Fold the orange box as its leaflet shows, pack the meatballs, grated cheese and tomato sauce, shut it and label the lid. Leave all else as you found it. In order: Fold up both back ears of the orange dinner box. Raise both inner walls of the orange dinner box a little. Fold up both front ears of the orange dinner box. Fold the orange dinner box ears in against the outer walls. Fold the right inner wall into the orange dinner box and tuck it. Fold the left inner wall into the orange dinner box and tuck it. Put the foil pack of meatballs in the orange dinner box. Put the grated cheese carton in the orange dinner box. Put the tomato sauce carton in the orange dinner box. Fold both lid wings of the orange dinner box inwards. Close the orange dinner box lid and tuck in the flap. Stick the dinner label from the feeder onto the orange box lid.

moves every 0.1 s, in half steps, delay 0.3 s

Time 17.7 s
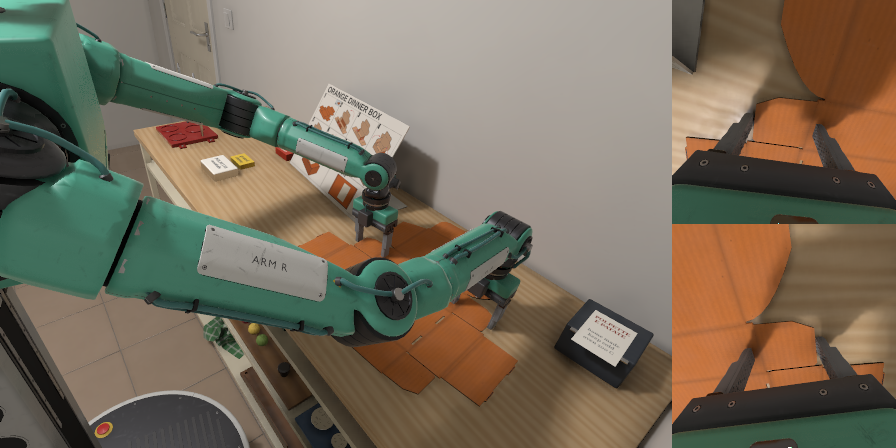C535 R581664397497600503567505426082e512595335 L532664452502600497568496427079e444590485

R486462513510498509500 L509460485489500489500
R482452519520500517500 L512450482481500482500
R476444525529500527500 L518444475471500473500
R471444530536498533500e509480507 L522444469464502467500
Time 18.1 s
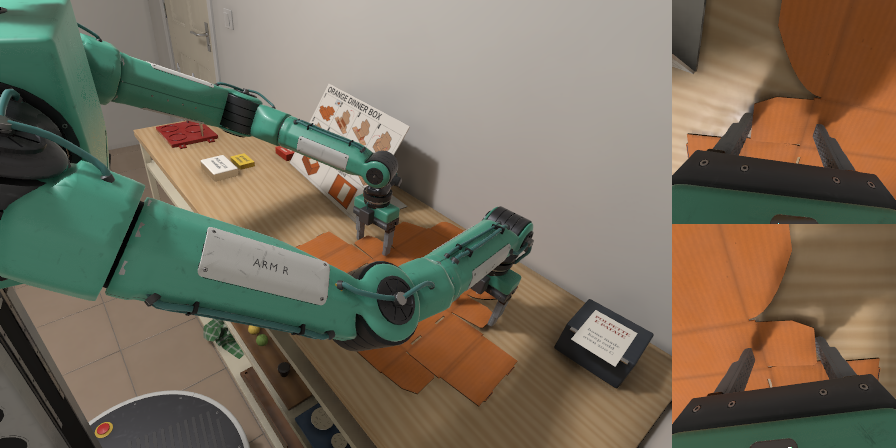C535 R581660397497600503567505426080e513594333 L532661452503600497568496427080e444589485

R465450536539498536500 L531448461460502463500
R460462543539500536500 L539460453460500463500
R454482550533500532500 L546482446465500469500e488532488
R452510551523500523480 L546512446476500480480
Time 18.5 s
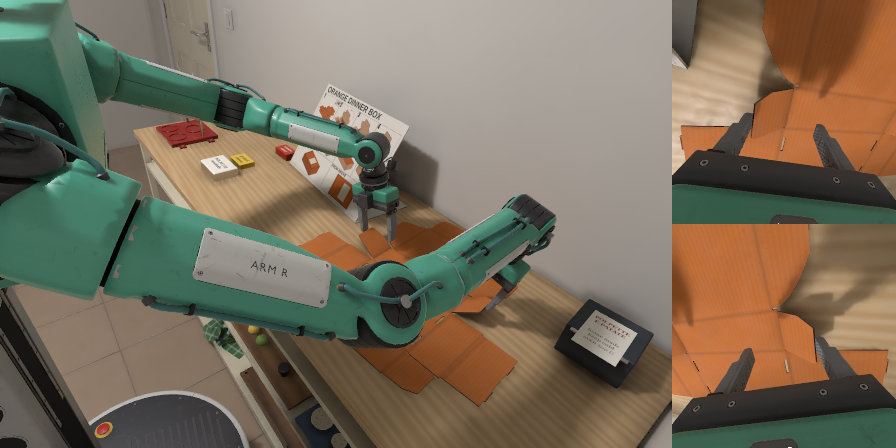C535 R578649400481596520565528429080e515592331 L534650449518596480565473429080e437589492

R462542538511500511500 L536546457490500491500
R477566523501500502462 L522570471498500501475
R488550512495500493500 L511552485506500504500
R486548502491498489500 L497548493509500507500
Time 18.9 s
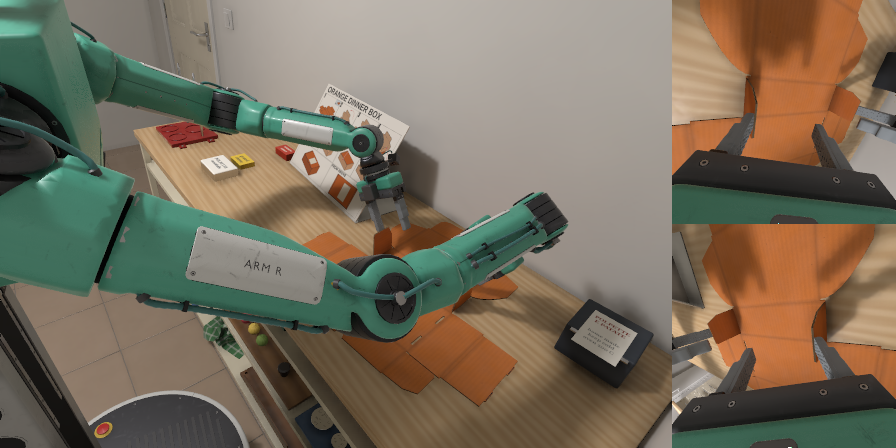C535 R570641410464585540557553438079e514592334 L542641440537584461557446438066e435593492

R488542498492498491500 L494540496509500507500
R496530502492500492500 L499530498509500505500
R498518501 L500518500
R501502497497500497500 L499504503504498505500
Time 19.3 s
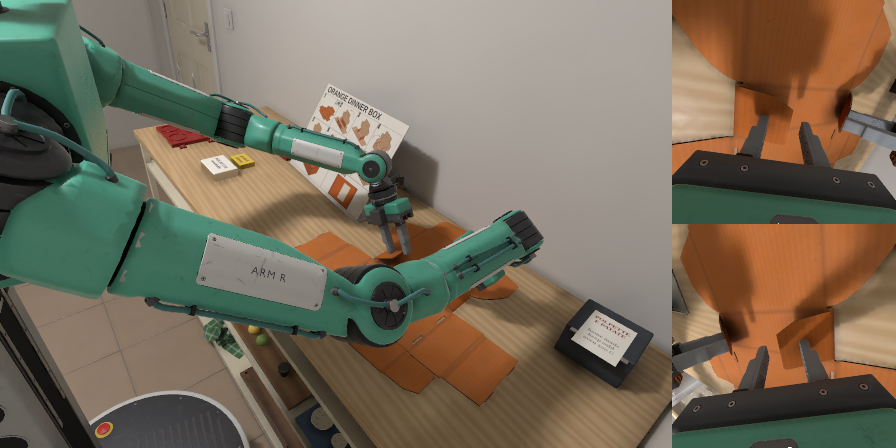C535 R567655413466587537559550436041e511597337 L546656436533587463559451436041e439597484

R507482491486500488500 L491486510513498514500
R515460479475502476516 L480464519525500524516
R525438461467500468500 L465438530535500531500e539434505
R529428444464500465531 L445426534536500535527e533430512
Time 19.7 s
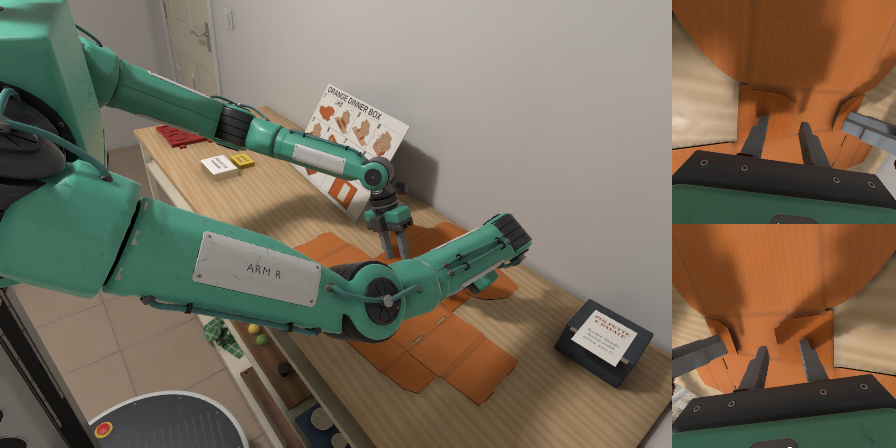C535 R567659413469589533561545434040e510597338 L546659436530589467560455434041e441597482

R512436425472500475500 L424434521528500525500e505454526
R490456411486500487503 L408454502515500515500e476480541
R493486403493500494500 L400486505508500508500e453498553
R511512402 L401510518
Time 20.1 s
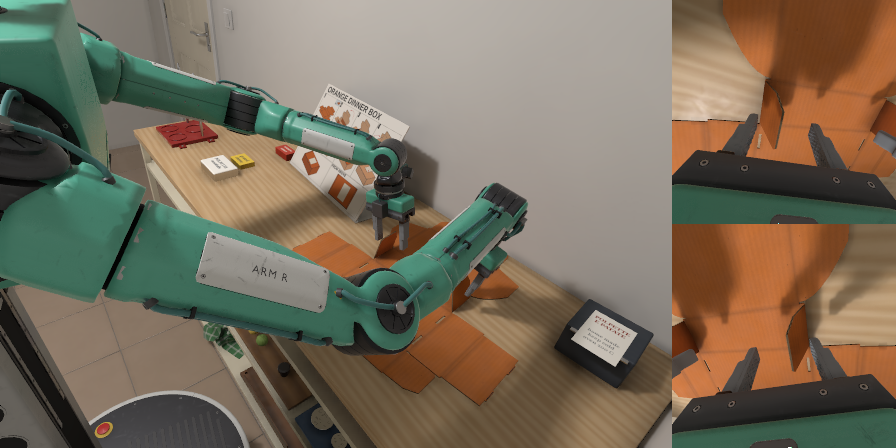C535 R572648406490599512567516427077e513595331 L539649441511599488567484428077e447585484

R525530405e498502438 L403528533
R533538403 L402536541
R532538406 L405538543
R528540412 L412542538
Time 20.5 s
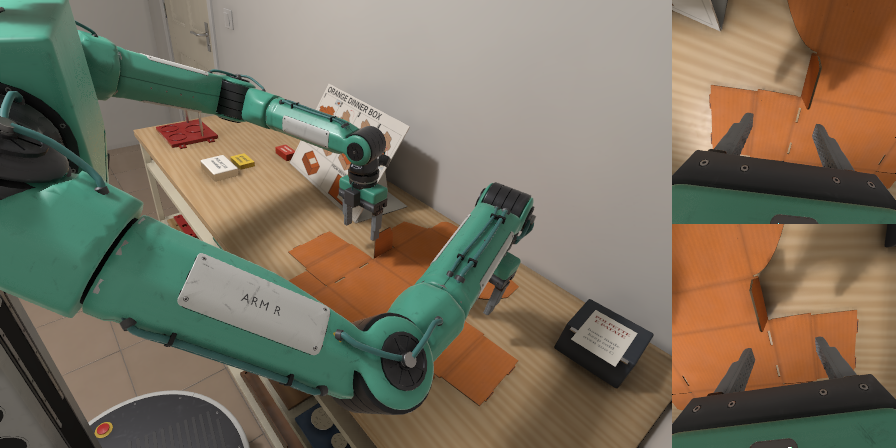C535 R572644386497600504567505426080e513597312 L520645444505600497568494427078e438584495

R517546443 L440546523
R509554470 L468552511
R502544490 L491546504
R498532496 L496534502
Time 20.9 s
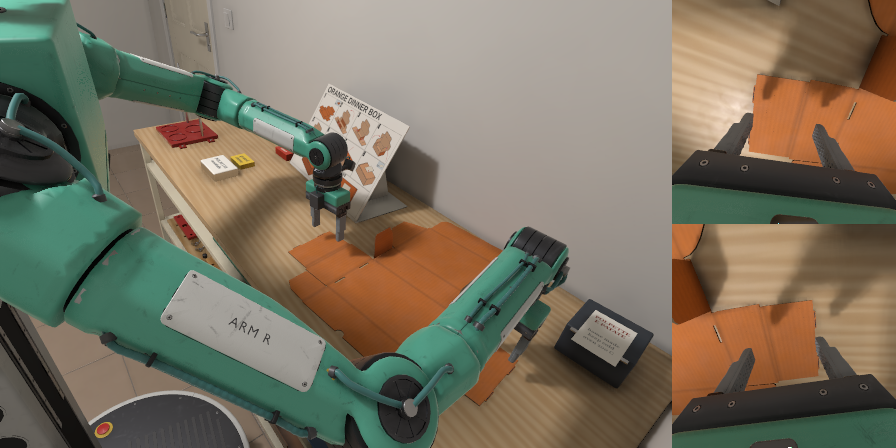C535 R579653366496600504567506426080e512598300 L500653452504600496568494427078e421588506

R497518499499500498500 L497518499e507502495
R496508502 L497510499
L497506499
R498502501
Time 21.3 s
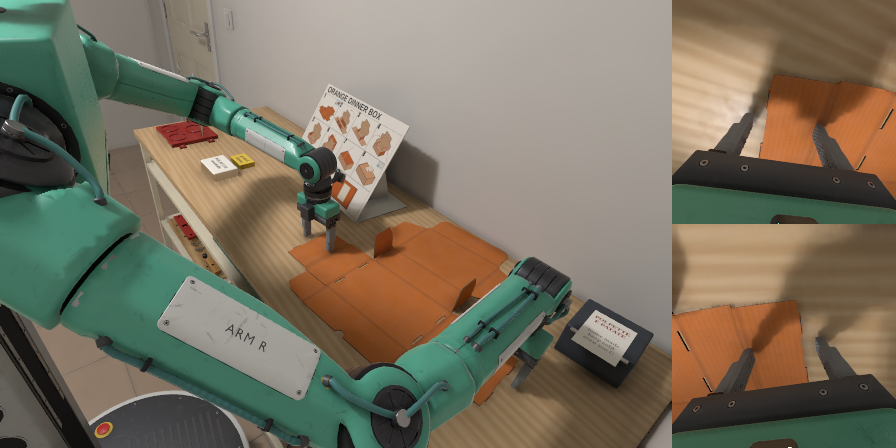C535 R581663362496600504567506426080e510600300 L497663454504600496568495427078e417592506

L497506499498500501500
hold
R496502502 L499504498
R487500510 L507502491
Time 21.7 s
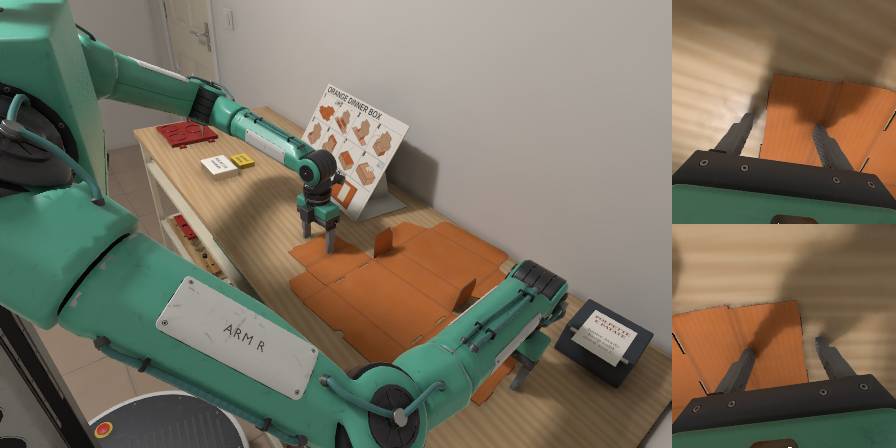C535 R581664362497600504567505426080e510600301 L496664454504600497568495427078e418591506

R476498519 L516500482497502499500
R476498521 L518500481
R486498513 L514500483
R491492508 L509496490
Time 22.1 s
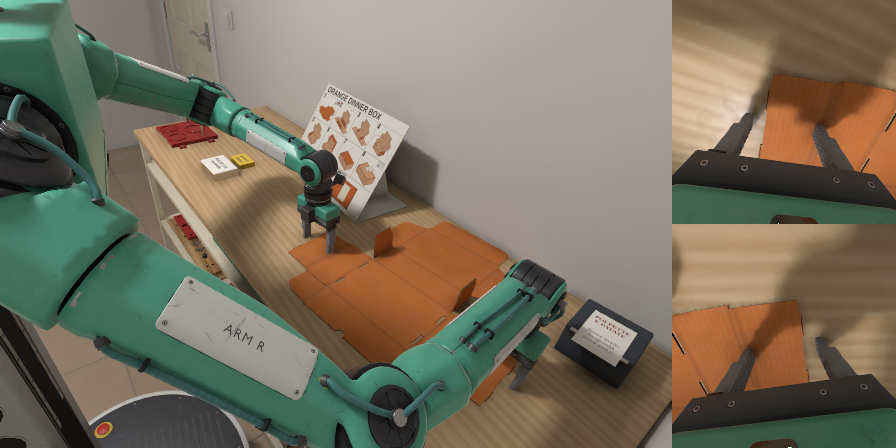C535 R580664362497600503567504426080e510601301 L497664454503600497568496427079e419591505

R492488506500500500500 L505490491499500498500
R491482508496500495500 L505482491505500502500
R489478511489500489500 L507476491511500511500
R485472515482500484500 L511468485518500516500
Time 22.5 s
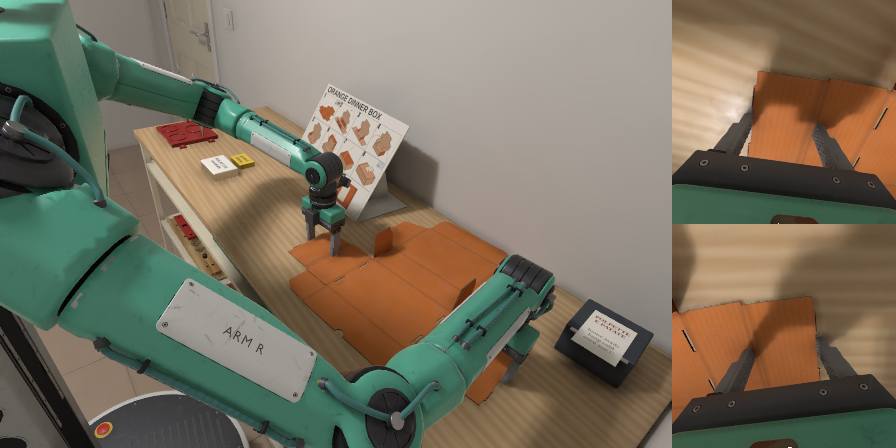C535 R577663365497600503567504426081e509602300 L499664451502600497567496426080e421591503

R481468521479498481500 L517464478521500519500
R477466527479498481500 L523464473521500519500
R472470531481498480500 L528466469520502517500
R467478536482498484500e507494527 L531474465518502516500
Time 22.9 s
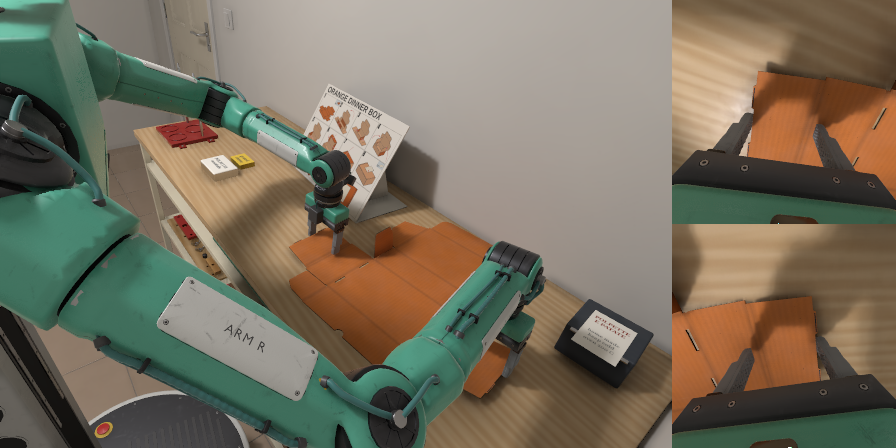C535 R577659365506600494566491426082e510601300 L500660451494600506567509427080e428589500

R467484536486498488500 L532480463514500512500
R472484531493500494500 L528480469509500505500
R478478525497500499500 L522478475
R485472515502498504500 L512474486497500497500
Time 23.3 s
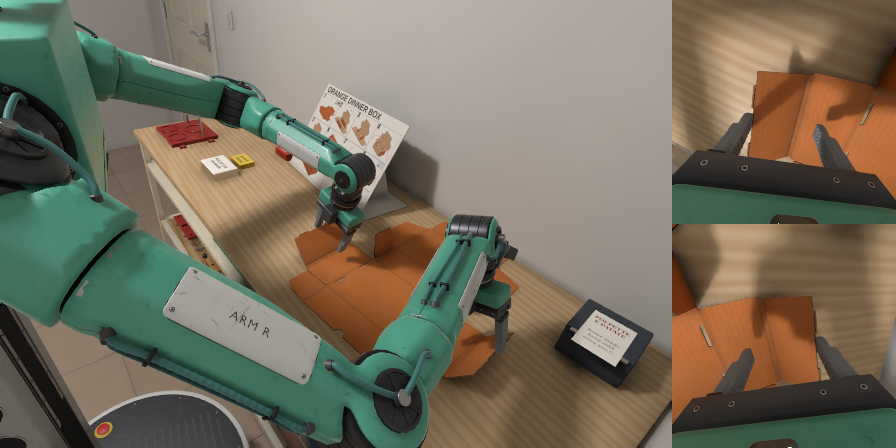C535 R572652370522595477563468429081e511599303 L504652446478595523564532430080e443585489

R487468505507498506500 L501468491493500494500e500484511
R476476490513500510500 L483476481488500488500
R459488476518500516500 L470488465481500482500
R438500457525500524500 L450502443475500476500
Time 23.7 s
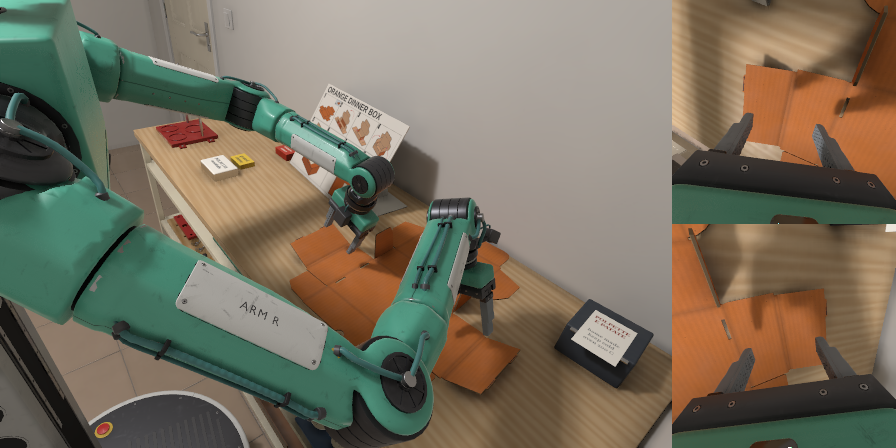C535 R568647375524593473563464431080e512598307 L509648441475593527563537432078e449583483

R420512445531500528500 L436512427469500472500
R416532440528500525500 L433534424472500475500
R425552445522500521500 L438552431479500481500e449550513
R447564462514500513500 L455564452486500487500e463542500
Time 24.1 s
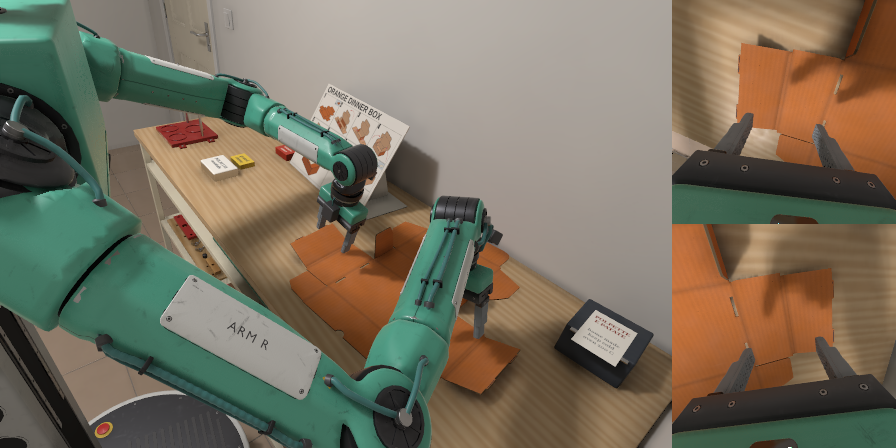C535 R560645370513598486566481427080e509601296 L503645434487598515566519428078e442585490

R470564480508502508500 L476564473491500493500
R487550495 L490550491
R496536500501500502500 L495536498
R498520501 L498522501
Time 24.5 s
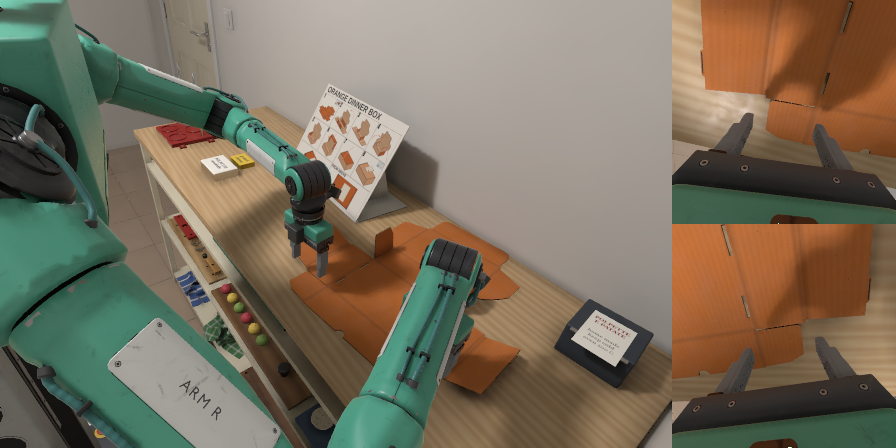C535 R544657359498600503567504426080e497607277 L490657419503600498567496426078e430597493

R496510500 L498512501
hold
hold
R488502507 L505504491
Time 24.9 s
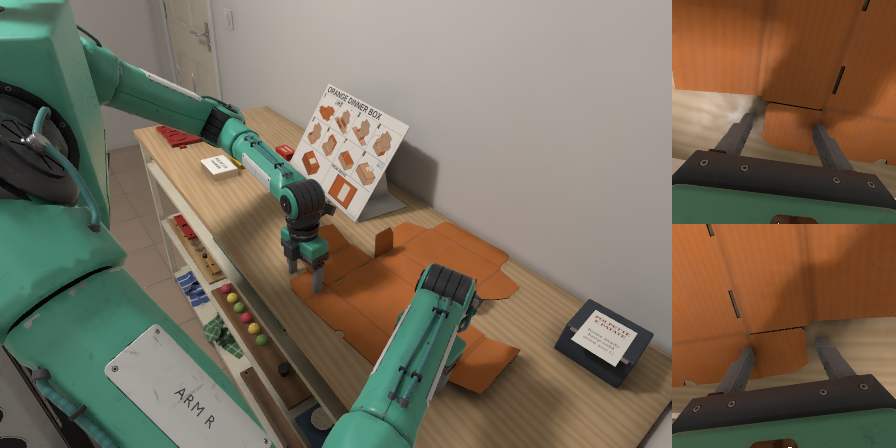C535 R544664359496600504567506426080e496608277 L490664418503600497568495426078e429600492

R479500513 L513502484497502499500
R478498516 L516502480
R484498513 L516500482
R489494509 L510496487
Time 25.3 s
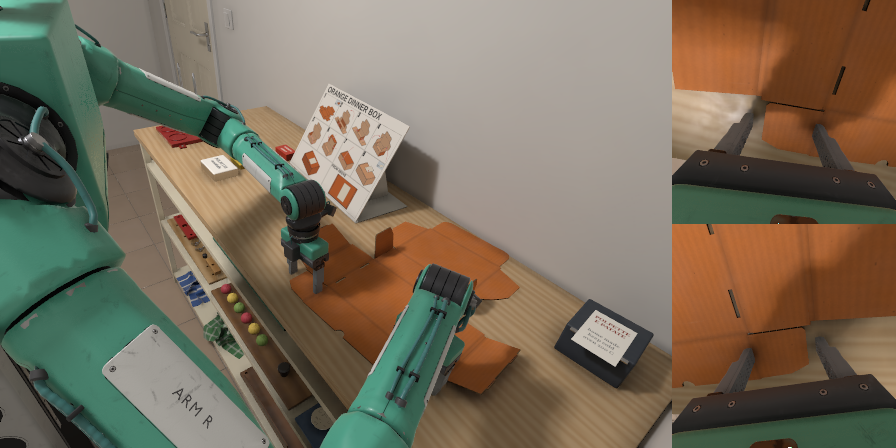C535 R543664359497600504567505426081e496608277 L490664418503600497568496426078e430600491

R489488511501500502500 L507490491
R489480511 L507482491
R486474513506500504500 L508472488496500495500
R483464516513498510500 L511460485488500488500
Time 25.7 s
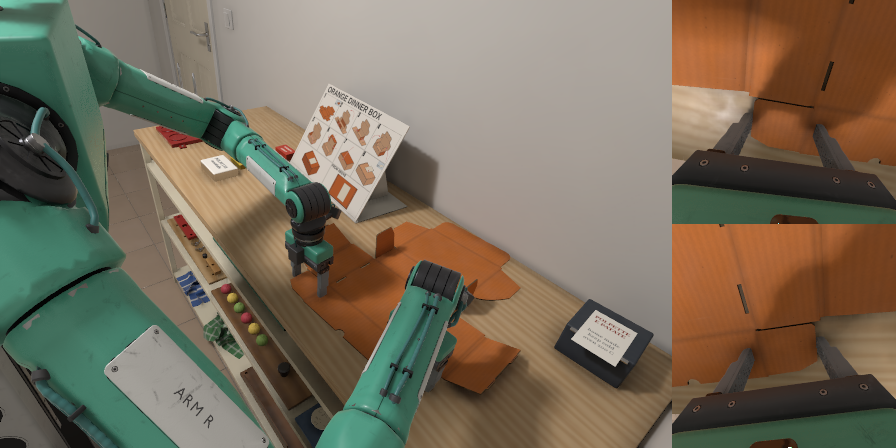C535 R541663360497600503567504426082e496609278 L492664415502600497567497426080e432600489

R479454522520498517500 L514450481479500481500e484490524
R475448528529498527500e502496495 L520444476470500471500
R470450532536498535500e498500494 L526444469464500465500
R464456539542500537500 L534450462458500463500
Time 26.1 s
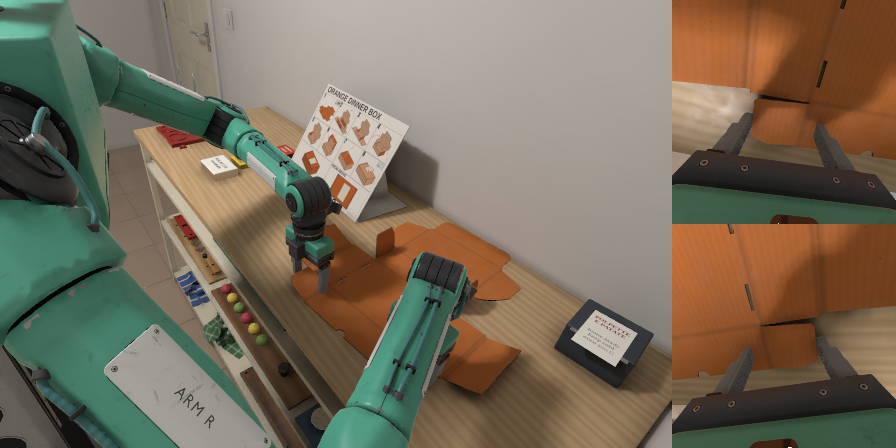C535 R540657361494600507566509426082e496608277 L493658415506600494567491426081e431598492

R459464546542500537500 L540462455458500463500
R452486551533498532500 L547486447465500469500
R452512551523498523479 L548512445475500478481
R461544541 L538546456489500489500
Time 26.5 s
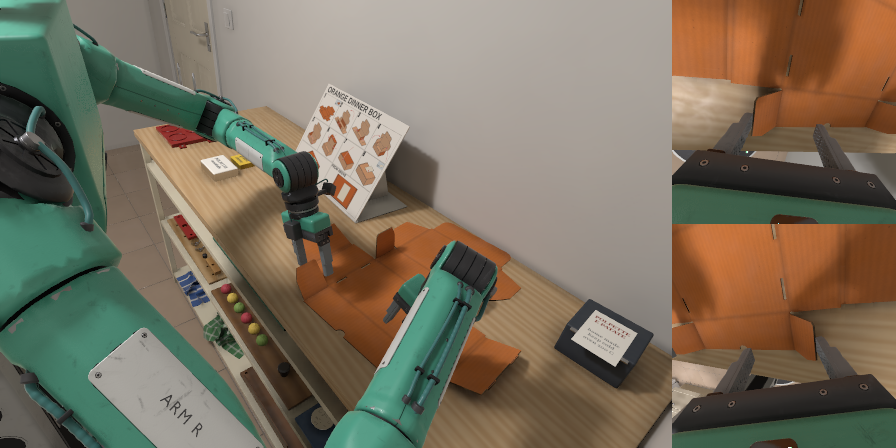C535 R536645366477594527562535430081e496607275 L497646411524594474563465431080e425598497

R478560525503500503477 L524574475500500500463
R486552513495500493500 L509554485505500502500e513514475
R489550505491500489500 L498550494509500505500e515506479
R492544501490500491500 L497542499509500507500
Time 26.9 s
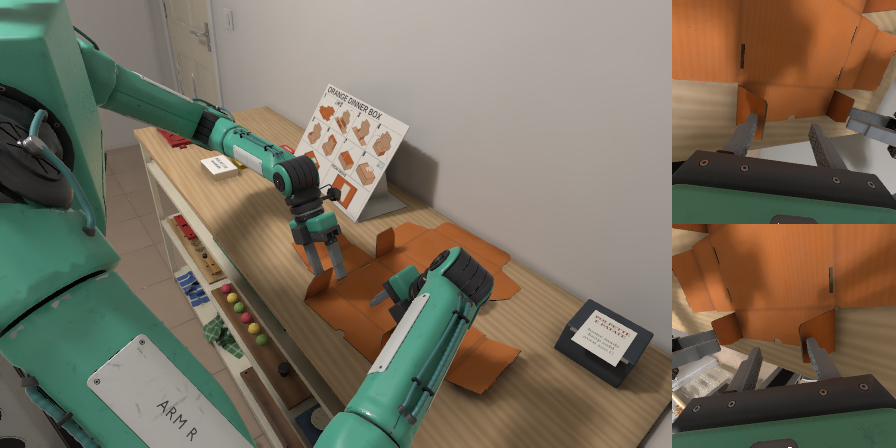C535 R528647375463584540556555438059e493613278 L505647401536584460557446437059e424604493

R496530502492500492500 L500530500508498508500
R498518501 L500518500
R498504501497500497500 L496504502503500503500
R501492497491500495500 L489486511514500512500
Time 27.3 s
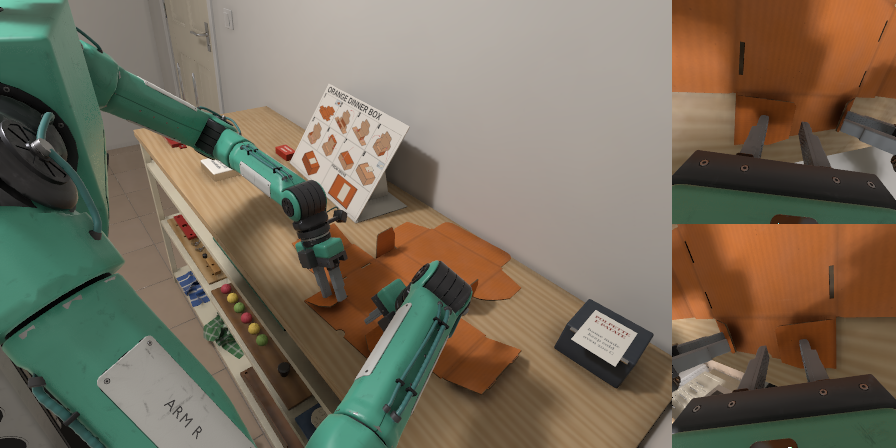C535 R526657377468588536559548435041e491615280 L507658399532588465559452434041e427607488

R508478492486500488503 L481464521525500524513
R516462482478500479500 L471438539536500533500
R521452472470500471509 L467426555539500536491e560428503
R523448462470500471500 L492436573527502528500
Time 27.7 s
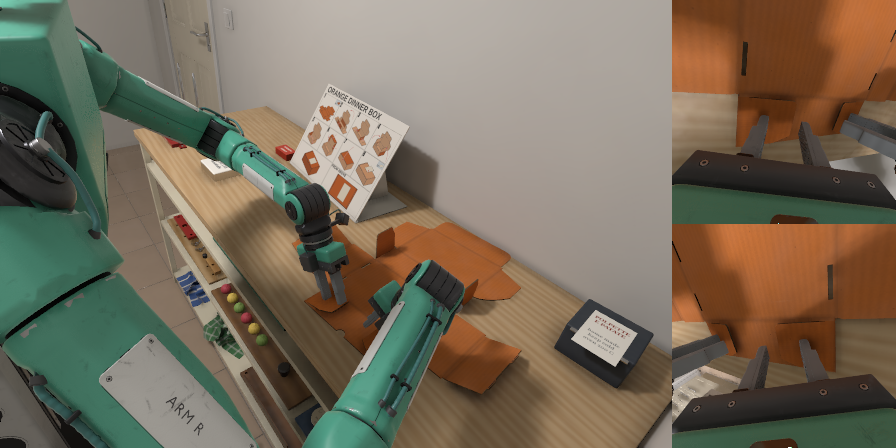C535 R526659377471590532560543433041e491615281 L506658400527591470561460432041e429605486

R521448456475500476491 L528456586514500518500
R508456453485500480500 L556478587504500514500
R494470455498502479500 L570490579498500512500
R490488465513502470500 L576496576497500508500
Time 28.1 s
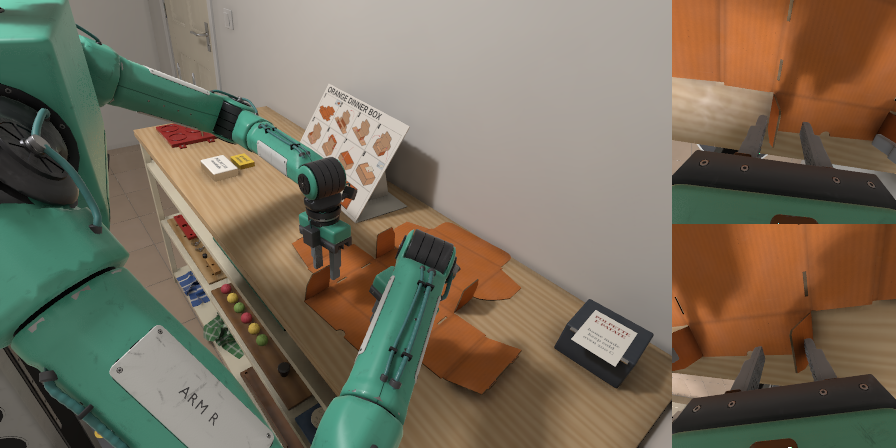C535 R531649369491599512566515427049e498607279 L503645413504600494567493426044e440591488

R495500483528502460500 L577496574497500508500e528474484
R497504493535502455500 L577498574495500509500e535472474
R496502495537500454500 L579498577495500509500e542472465
R494500496533500460500 L575498575496500506500
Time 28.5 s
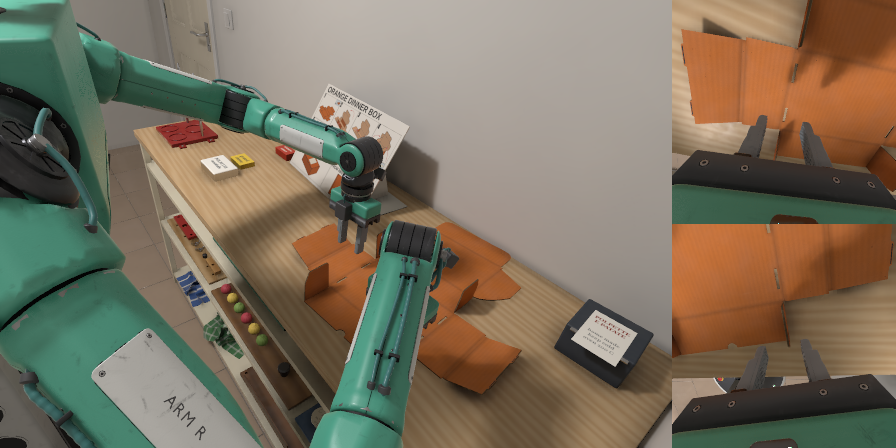C535 R531644362507599512567504426044e495604269 L517643428497600493567497426044e443587487

R495500498527500467500 L568498569498500505500
R495500498518500475500 L551498552498500505500
R496498500511500485500 L530498531
L513498516
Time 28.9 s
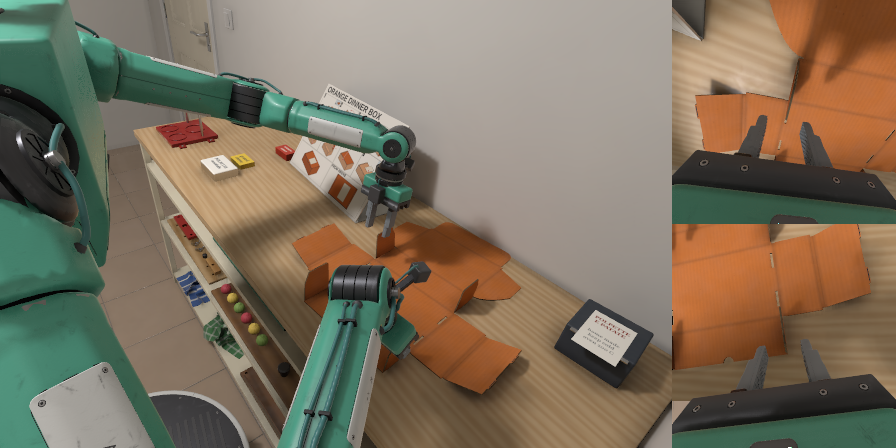C535 R531645360537586535567501426044e482603252 L534643444490599489567499426044e451581481

hold
R498498501
hold
R498500501 L497502499
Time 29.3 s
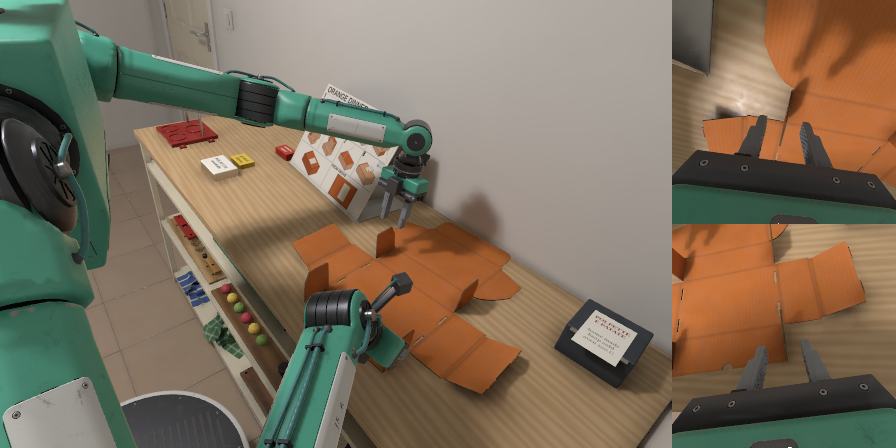C535 R531645360548577543567500426044e476603248 L542643452487598488567500426044e457578473

R502508506 L497512499
R508516514 L498524496500502500500
R512524519500502500500 L499538494
R513526521 L499546492
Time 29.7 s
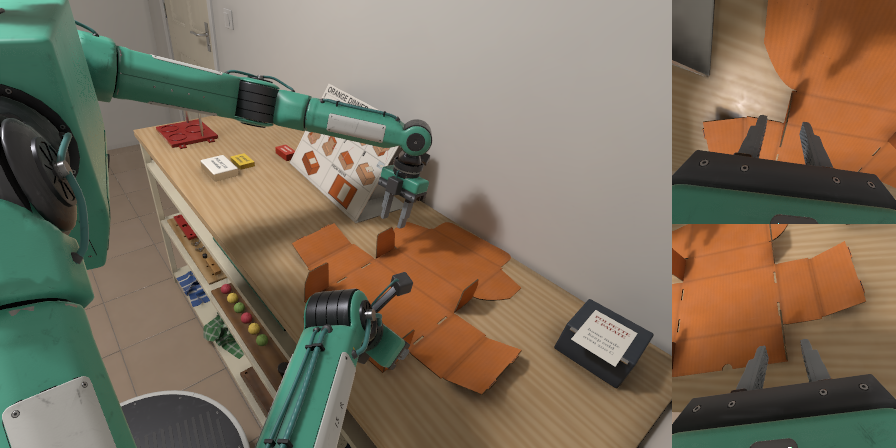C535 R531645360548577543567500426044e476603248 L542643452487599489567500426044e457578473

R509520516 L498538494
R505512511500500500493 L498526494500500500493
R499504507 L497512497
R495500504500500500493 L497502497500500500493
